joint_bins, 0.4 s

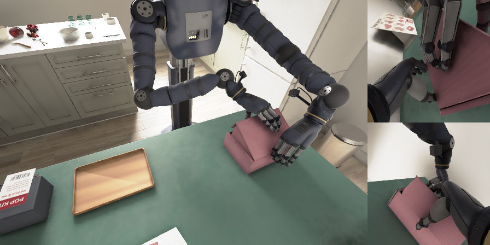R joints 44 17 -65 107 3 -63 50, 552 72 958, 38 20 -90, 80 41 43, 96, tips 16 -13 123, 20 102 125, 4 106 126, -12 107 122, -28 103 103. L joints 65 17 -55 52 83 -69 -65, 674 84 925, 14 1 -99, -11 99 0, 72, tips 14 -4 124, 21 -90 125, 4 -91 125, -13 -91 122, -28 -93 108. Torso joints 734. Base. Camera 877 -373 1419, -67 26 -70, 37 93 0

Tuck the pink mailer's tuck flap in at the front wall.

147 118 134 110 170 108 110 228 129 128 128 128 129 128 128 127 128 128 124 128 128 125 130 128 128 128 129 128 128 128 194 129 128 128 128 128 129 128 128 128 128 128 128 128 128 128 128 128 128 128
